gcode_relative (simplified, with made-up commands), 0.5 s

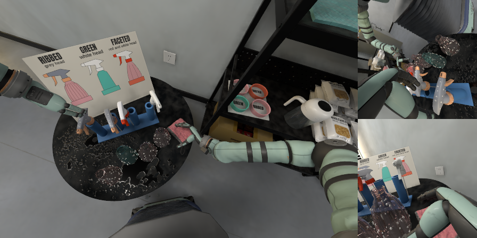R 510 -102 82, 9 86 -50, 99 -11 0, 81, tips 13 -10 103, 17 89 104, 3 89 105. L 590 246 248, 32 1 -95, 47 87 16, 53, tips 13 -6 105, 18 -72 105, 4 -72 105. Base. Head -12 34. Camera 334 -18 636, 41 -17 -90, -17 -98 10

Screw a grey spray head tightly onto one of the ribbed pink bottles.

T1 G91 G1 X4.0 Y30.6 Z-6.4 A0.0 B0.1 C-2.7 S80.6
T2 G91 G1 X5.1 Y-0.7 Z-30.7 A0.6 B12.0 C-1.4 S53.5
